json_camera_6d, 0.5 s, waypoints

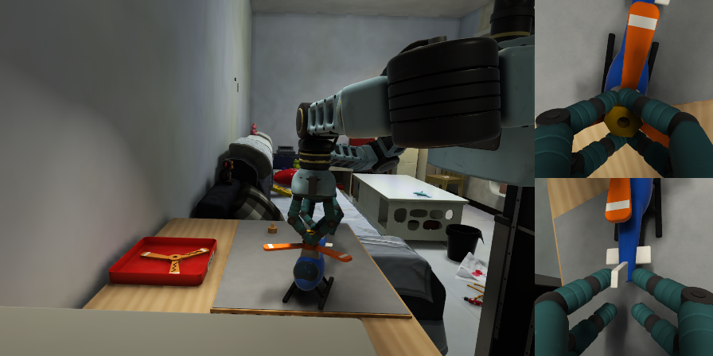R 137 123 804, 4 88 -47, -92 21 33, 13, tips 19 -15 131, 19 15 131, -19 15 131, -19 -15 131. L 85 112 645, -3 98 17, 98 6 -17, 0, tips 22 2 128, 19 -11 130, -19 -2 128, -19 7 129. Base. Camera 1114, 3 -98 -18
{"right": {"position": [0.137, 0.123, 0.804], "rotation": [-0.393, -0.415, -0.821, -0.919, 0.214, 0.332], "gripper": 0.013, "thumb": [0.019, -0.015, 0.131], "index": [0.019, 0.015, 0.131], "middle": [-0.019, 0.015, 0.131], "ring": [-0.019, -0.015, 0.131]}, "left": {"position": [0.085, 0.112, 0.645], "rotation": [0.181, -0.166, 0.969, 0.983, 0.062, -0.173], "gripper": 0.000, "thumb": [0.022, 0.002, 0.128], "index": [0.019, -0.011, 0.130], "middle": [-0.019, -0.002, 0.128], "ring": [-0.019, 0.007, 0.129]}, "base": [0.000, 0.000, 0.000]}

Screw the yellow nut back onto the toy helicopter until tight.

{"right": {"position": [0.137, 0.123, 0.804], "rotation": [-0.394, -0.415, -0.820, -0.918, 0.215, 0.332], "gripper": 0.012, "thumb": [0.019, -0.014, 0.130], "index": [0.019, 0.015, 0.132], "middle": [-0.019, 0.015, 0.131], "ring": [-0.019, -0.014, 0.132]}, "left": {"position": [0.085, 0.112, 0.644], "rotation": [0.307, -0.163, 0.938, 0.951, 0.082, -0.297], "gripper": 0.000, "thumb": [0.019, -0.013, 0.119], "index": [0.019, 0.021, 0.110], "middle": [-0.019, 0.020, 0.112], "ring": [-0.019, -0.020, 0.111]}, "base": [0.000, 0.000, 0.000]}
